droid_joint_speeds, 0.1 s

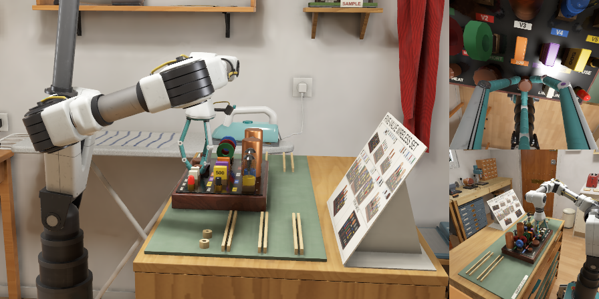R joints 118 19 -93 106 -69 88 16, 397 63 84, -3 1 -100, -34 -94 0, 23, tips 0 -15 203, 15 11 203, -17 10 203. Torso joints 240. Base. Camera 610 -1575 527, -8 97 -23, 100 9 1

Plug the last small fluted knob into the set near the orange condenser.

[-0.02, 0.00, -0.01, 0.01, -0.02, -0.01, 0.00, 0.95, 0.000, 0.000, 0.000, 0.000, 0.000, 0.000, 0.000, 0.000, 0.000, 0.000, 0.000, 0.000, 0.00]
